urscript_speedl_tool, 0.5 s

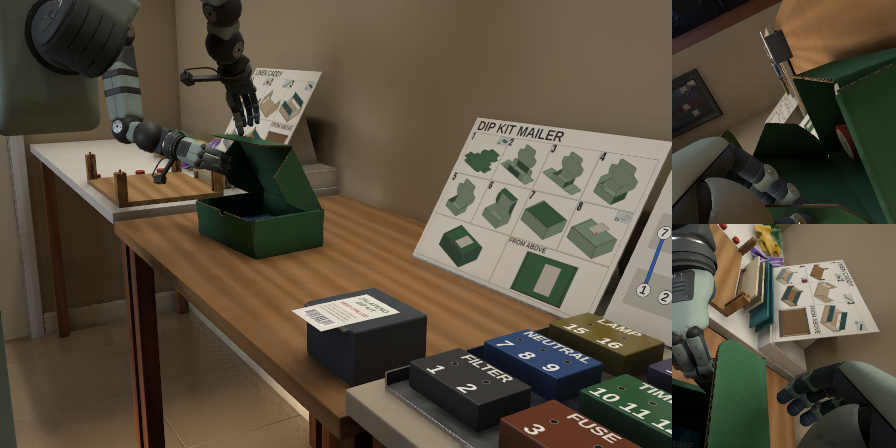R -189 156 1423, 14 98 12, 2 -13 99, 62, tips 13 2 104, 18 76 105, 4 77 105, -11 77 102. L -240 263 1499, 90 40 18, -27 18 95, 0, tips 13 -30 104, 17 -40 104, 4 -41 105, -10 -48 101. Base. Camera 1198, 0 25 97, 100 0 0

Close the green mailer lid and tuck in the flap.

speedl(in_tool([-0.019, 0.002, 0.014, 0.00, -0.03, -0.05]), a=5) # right
rq_move(56) # right
set_thumb([0.000, 0.000, 0.000]) # right
set_index([0.000, 0.000, 0.000]) # right
set_middle([0.000, 0.000, 0.000]) # right
set_ring([0.000, 0.000, 0.000]) # right
speedl(in_tool([0.000, 0.000, 0.000, 0.00, 0.00, 0.00]), a=5) # left
rq_move(247) # left
set_thumb([-0.005, 0.029, 0.008]) # left
set_index([0.003, -0.029, 0.015]) # left
set_middle([0.000, -0.011, 0.004]) # left
set_ring([0.000, -0.005, 0.000]) # left
set_base([0.000, 0.000, 0.000])
